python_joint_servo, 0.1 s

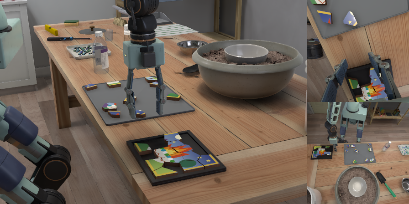R joints 0 45 -17 116 30 23 39, 447 -109 72, 0 -1 -100, 98 20 0, 63. Torso joints 270. Base. Camera 359 -1178 510, 9 93 -37, 99 -11 -3
arm.servo_j([0.004, 0.781, -0.293, 2.019, 0.518, 0.406, 0.677])
arm.gripper.move(0.063)
torso.move(0.270)
base.move(0.000, 0.000, 0.000)

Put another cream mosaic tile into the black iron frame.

arm.servo_j([-0.125, 0.751, -0.287, 2.090, 0.546, 0.371, 0.770])
